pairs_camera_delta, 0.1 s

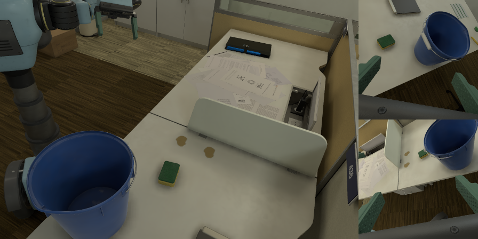R -604 -242 625, 77 51 38, -33 83 -45, 110. L -206 -292 839, 15 98 -10, -85 7 -53, 110. Camera 1577, 7 -75 -66

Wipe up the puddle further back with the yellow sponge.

R: position x=-2 y=+17 z=+15 | L: position x=-2 y=+17 z=+15
